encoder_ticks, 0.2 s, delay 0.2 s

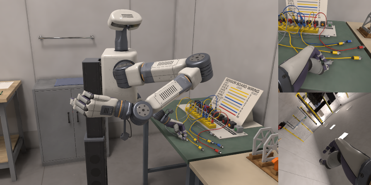R joints 104 26 103 125 -48 47 -135, -100 -525 453, -76 60 25, -60 -79 8, 12, tips 15 28 125, 15 66 125, 6 44 74, -10 40 66, -22 39 59. L joints 9 25 -64 113 -26 -70 120, 424 14 14, 34 -51 -79, -83 -56 1, 1, tips 16 -35 124, 16 -60 125, 7 -43 69, -10 -40 61, -21 -40 55. Torso joints 815. Base. Camera 58 -1311 710, 6 96 -29, 100 -7 0
3228,2344,3216,3466,1507,2588,510,12,15,28,125,15,66,125,6,44,74,-10,40,66,-22,39,59,2152,2338,1325,3335,1747,1247,3417,1,16,-35,124,16,-60,125,7,-43,69,-10,-40,61,-21,-40,55,815,0,0,2048

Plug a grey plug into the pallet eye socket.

3228,2344,3217,3466,1507,2589,510,12,15,28,125,15,66,125,6,44,74,-10,40,66,-21,39,59,2199,2344,1332,3390,1809,1176,3332,0,16,-43,122,17,-52,123,7,-43,64,-10,-41,58,-21,-40,53,816,0,0,2048
